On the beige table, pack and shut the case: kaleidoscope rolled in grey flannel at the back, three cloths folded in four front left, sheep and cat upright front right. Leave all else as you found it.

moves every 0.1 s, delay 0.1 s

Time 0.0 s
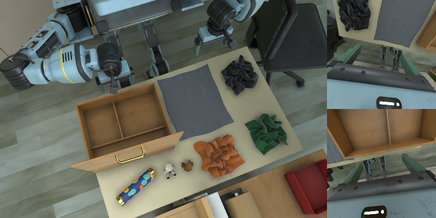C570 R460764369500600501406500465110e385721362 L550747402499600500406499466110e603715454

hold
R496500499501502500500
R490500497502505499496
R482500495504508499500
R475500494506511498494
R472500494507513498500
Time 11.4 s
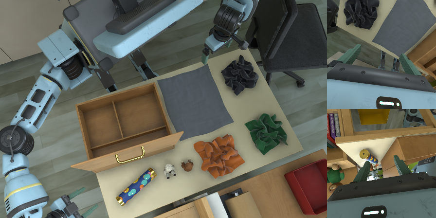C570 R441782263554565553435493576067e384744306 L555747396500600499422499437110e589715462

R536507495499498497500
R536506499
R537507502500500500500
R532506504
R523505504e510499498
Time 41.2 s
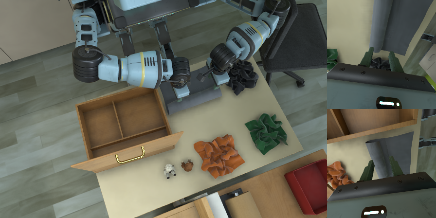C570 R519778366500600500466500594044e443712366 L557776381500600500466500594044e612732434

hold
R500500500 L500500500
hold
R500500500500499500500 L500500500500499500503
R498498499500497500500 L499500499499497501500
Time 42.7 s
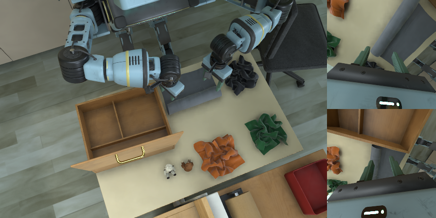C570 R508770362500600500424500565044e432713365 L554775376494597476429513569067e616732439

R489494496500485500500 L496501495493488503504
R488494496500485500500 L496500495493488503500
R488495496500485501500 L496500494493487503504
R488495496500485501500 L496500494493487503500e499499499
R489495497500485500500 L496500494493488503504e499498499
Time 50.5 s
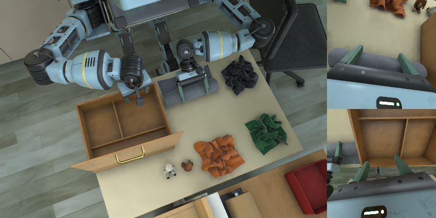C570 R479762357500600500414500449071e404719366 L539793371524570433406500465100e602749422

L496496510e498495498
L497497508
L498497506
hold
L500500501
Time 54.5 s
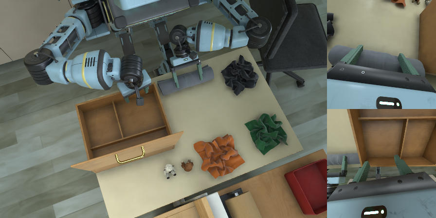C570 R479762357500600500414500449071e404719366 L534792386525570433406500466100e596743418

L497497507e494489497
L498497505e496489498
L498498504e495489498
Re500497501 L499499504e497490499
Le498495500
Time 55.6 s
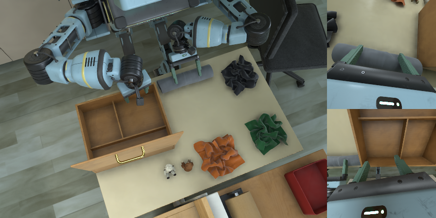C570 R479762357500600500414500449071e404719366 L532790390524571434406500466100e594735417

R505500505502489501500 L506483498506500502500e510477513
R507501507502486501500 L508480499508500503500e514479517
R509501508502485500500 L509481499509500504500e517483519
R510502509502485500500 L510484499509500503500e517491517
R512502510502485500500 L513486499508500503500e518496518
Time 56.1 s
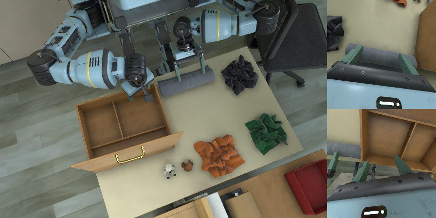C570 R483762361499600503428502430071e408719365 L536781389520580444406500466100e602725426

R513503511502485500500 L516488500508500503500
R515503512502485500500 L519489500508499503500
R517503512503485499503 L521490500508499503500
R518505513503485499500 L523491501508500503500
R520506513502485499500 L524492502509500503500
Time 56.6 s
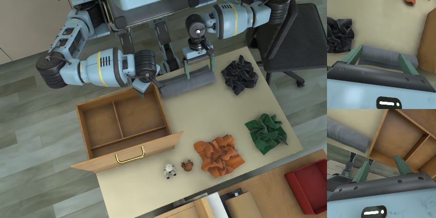C570 R491764367498600507451506413074e417721363 L546774389515589457406500465100e612725437

R521506514502485500500 L525493503509500502500
R521506514503485500500 L526493503508500502500
R522507514503485499500 L525493504508500503500
R523508514502485499503e524502499 L525494505508500503500e512501520
R523508514502486499500 L524495506508499503500
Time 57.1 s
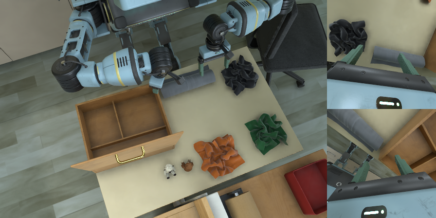C570 R502767375497599511479510403074e430723361 L560770391510595472406500466100e620727449

R523509514502485499500 L522495507508499503497
R524511513503485499500 L521496508508500502500
R524513513503485499500 L520496508508500502496
R525517514503485499500 L519496509508500502500
R527521514503486498500e528511503 L518496509507500502500
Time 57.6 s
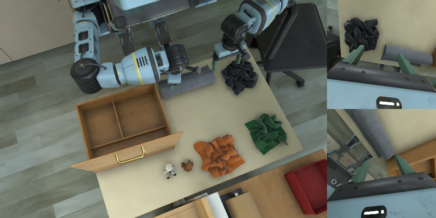C570 R515774383494599515507515401077e445728361 L572768396505599486406500466094e624729456

R528524514504486498500 L519497509507500502500e504500511
R527524513504486498500 L518497509507499502496
R523521511503488498500 L514498507506500502500
R516518508502492499500 L510501505505500502500
R508508504500496499500 L505499502
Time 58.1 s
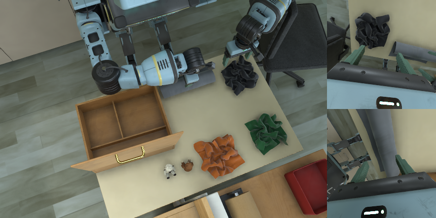C570 R529786390493598520532521408077e459735364 L581766400500600499406500466090e626730461

hold
R500499500500500500500
hold
hold
R501501495502500501500
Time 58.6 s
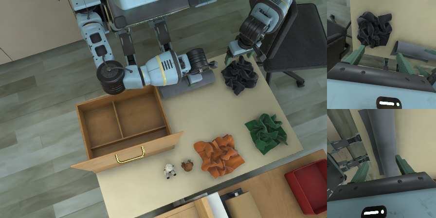C570 R531787391493598520534521408077e460736364 L581766401500600500406500466090e626730461

R503503489504500501500
R504506488507500502500
R504508490508500503497
R502512495505500502500
R499516501502500501496
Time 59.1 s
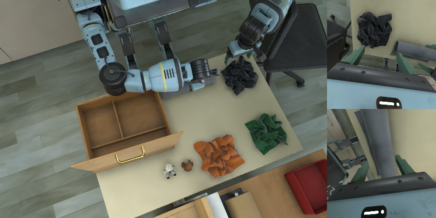C570 R532790386489595530533531411074e462741364 L581766400500600500406500466090e626730461

R498518505
R498518506
R498515505
R499511504
hold
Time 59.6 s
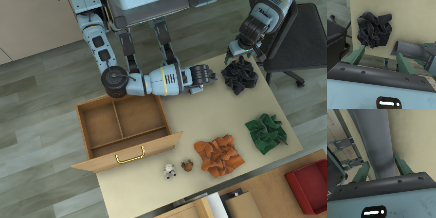C570 R531799388489595530533532411072e461746364 L581766401500600500406500466090e626730461

R500502501500500500497
R500500500500500500497
hold
hold
hold
R500500500500500500493
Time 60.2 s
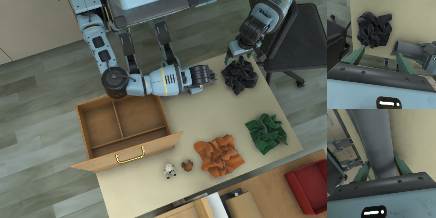C570 R531800388489595530533532411069e461746364 L581766401500600500406500466090e626730461

hold
hold
hold
R500500500500500500492
hold
hold
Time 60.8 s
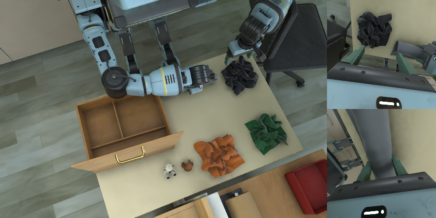C570 R531800388489595530533532411054e461746364 L581766401500600500406500466090e626730461

hold
R500500500500500500492
hold
hold
hold
R500500500500500500492
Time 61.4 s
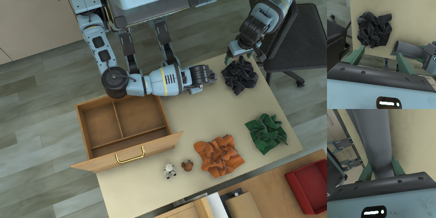C570 R531800388489595530533532411049e461746364 L581766401500600500406500466090e626730461

hold
R500500500500500500492
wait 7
R500500500497500499500
R500500501493500497500
R499500502488500496500
R499500502485500495500e496484499
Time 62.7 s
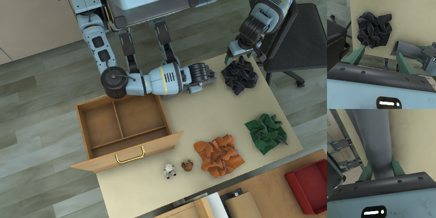C570 R531800389491597523534525409048e460744364 L581766401500600500406500466090e626730461

R499500502484500494500
R499500502484500494500 L500500500
R499500502483500494500
R499501502483500494500
R499500502484500494500
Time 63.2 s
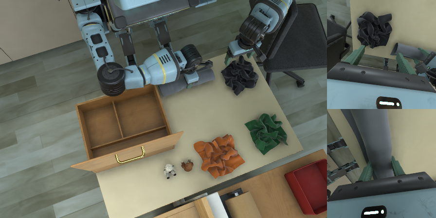C570 R531800390503600492535492407048e459736364 L581766401500600500406500466090e626730461

R499499502486500495500e505486504
R500492501491500497500
R500482500496500499500
R500471499498500499500
R501463497497500499500
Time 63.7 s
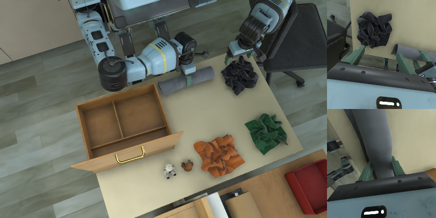C570 R530794391509596474533473410048e460728366 L581766401500600500406500466090e626730461

R501461497e496477505
R500461496498500500500e494477505
R495461492e488479503
R489460487e482481501
R484462483e477484499
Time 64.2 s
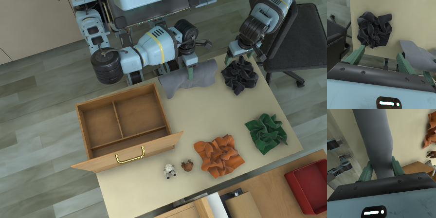C570 R529773387510595471533469411048e455717367 L581766401500600500406500466090e626730461

R481467481e474487498
R480477480
R478487480500501500500
R476494480
R474497479501501500500
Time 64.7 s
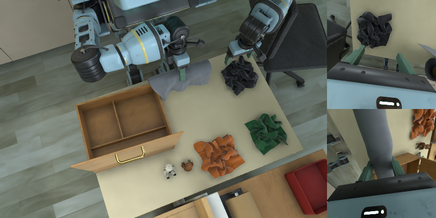C570 R518760377511595471532469411048e439714365 L581766401500600500406500466090e626730461

R471498478
R468498477501501501500e463505497
R467498477e463503500
R465498475
R465499475500501500500
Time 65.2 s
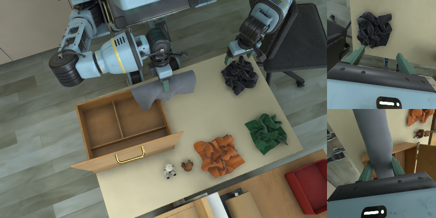C570 R501759364510596472532471410048e420717363 L581766401500600500406500466090e626730461

R465499475501502500500
R467499476
R468499476501501501500
R471500477e473506507
R473503478e477506507
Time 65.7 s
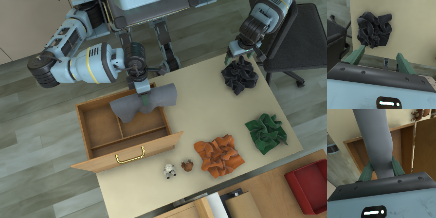C570 R483759350509596474530473409048e402723366 L581766401500600500406500466090e626730461

R476510479501501500500e479509506
R477517480502501501500
R478525480
R481529480501500500500
R485526484501500500500
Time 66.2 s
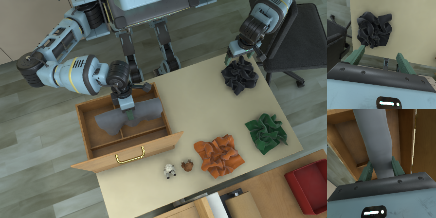C570 R470768339507597476530475408048e392730368 L581766401500600500406500466090e626730461

R490519489
R495509495
hold
hold
hold
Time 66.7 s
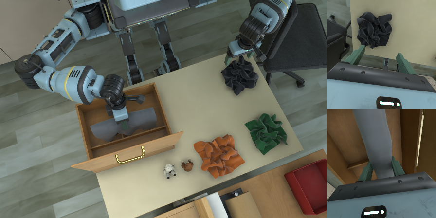C570 R466775335507597477530475408048e390733369 L581766401500600500406500466090e626730461

R500500500
hold
hold
hold
hold
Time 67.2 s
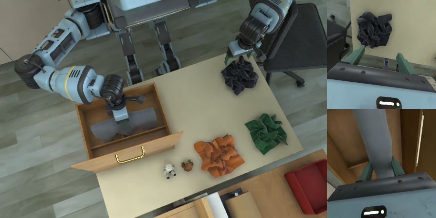C570 R466775335507597477530475408048e390733369 L581766401500600500406500466090e626730461

hold
hold
hold
hold
hold
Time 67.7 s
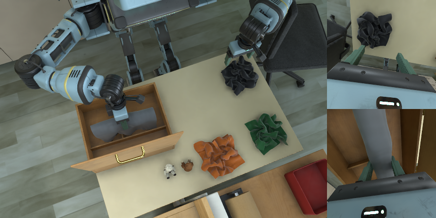C570 R466775335507597477530475408048e390733369 L581766401500600500406500466090e626730461

R501502499
R501506497
R502510495
R502512493
R503511492
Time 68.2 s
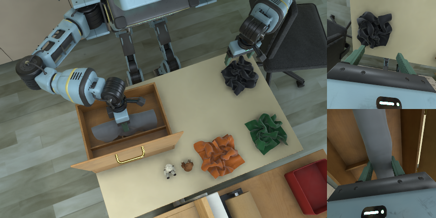C570 R467779332507597477530476408048e391735368 L581766401500600500406500466090e626730461

R503510491
R503509490
R504508489
R504507488e507500496
R504507487e506498497
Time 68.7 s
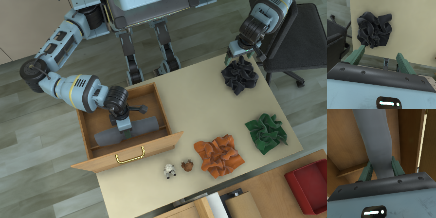C570 R469784327507597477530476408048e394737366 L581766401500600500406500466090e626730461

R504506487e506501497
R504506487
R504506486
R505505486
R505506487
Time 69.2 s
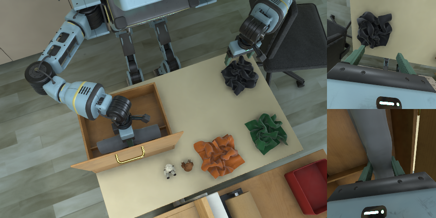C570 R471788319507597477530476408048e398738364 L581766401500600500406500466090e626730461

R504506488
R503509490
R502512492
R501513494
R501513497
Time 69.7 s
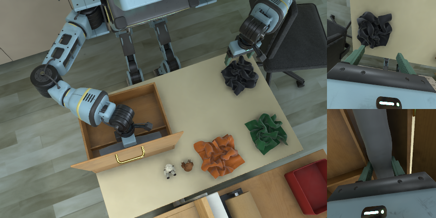C570 R473793314507597477530475408048e401741363 L581766400500600500406500466090e626730461

R501511499
R501508500
hold
R500501500
hold
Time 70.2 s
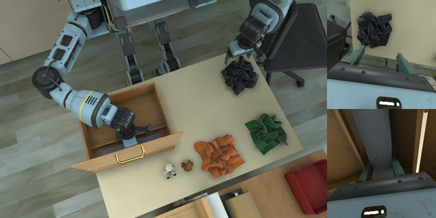C570 R473797314507597476530475408048e401743362 L581766401500600500406500466090e626730461

hold
R500501500
R500502500
R500502500
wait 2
R500500500501500500510
R500500500501500500504
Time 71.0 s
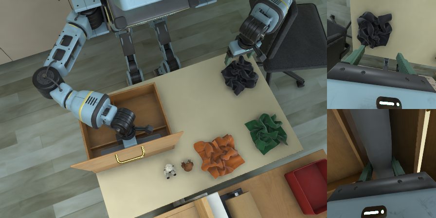C570 R473798314507597477530476408048e402743362 L581766401500600500406500466090e626730461

R500501500500500500504
R500501501
R499500501
R499497501
R499493501
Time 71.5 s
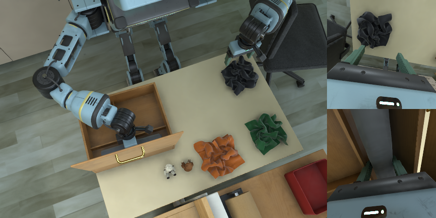C570 R473798314507597477530476408055e401743362 L581766401500600500406500466090e626730461

R499486503e497490502
R499481505500500500503
R498475506
R497471509
R496466518501505499500
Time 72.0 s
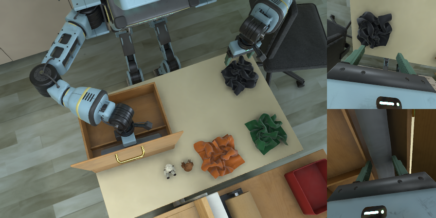C570 R472788316507597477530476408058e400738363 L581766400500600500406500466090e626730461

R496468528503510498500
R498472535504512498500
R500476538505514499500e495485505
R504485538506516499500
R508492534505515499500
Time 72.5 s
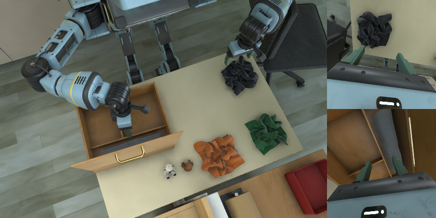C570 R471772333506598482509481402058e396731366 L581766401500600500406500466090e626730461

R507497520503509499500
hold
hold
hold
L500501500
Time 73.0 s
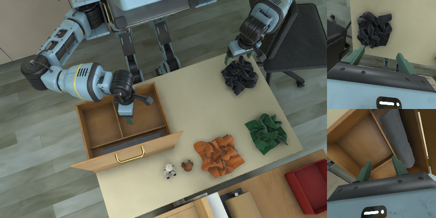C570 R473771340505599485497485401058e397730366 L581766400500600500406500466090e626730461

R500501500
Re500497500 Le499495500
Re499494501 Le500493501
R500501500e499492501 L500501500e500492502
Re499492501 Le500492502
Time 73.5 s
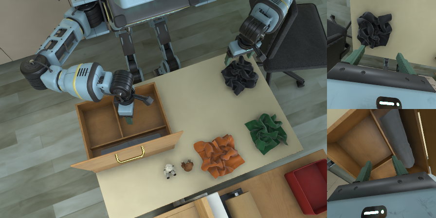C570 R473771340505599485498485401058e397728366 L581766400500600500406500466090e626728462

Re499491501 Le500491502
Re499490501 Le500489502
Re499489501 Le500488503
Re500488501 Le500487502
Re500487501 L500501501e500487502
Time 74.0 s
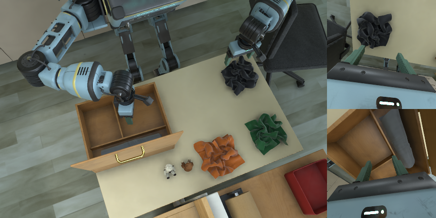C570 R473771341505599485498485401058e396722367 L581767400500600500406500465090e626721463

Re500486502 Le499486502
R500501500501500500500e500489501 Le499487501
Re501489501 Le499487501
Re501488502 L500499500e499488501
R500500500e500490502 Le499490501
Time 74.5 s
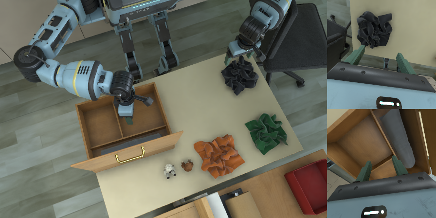C570 R473771340505599485498486401058e396715368 L581767400500600500406500465090e625714464

R501499500e501492501 L500499500
R500500500e500495501 Le499494500
Re499496501 L500499500
hold
hold
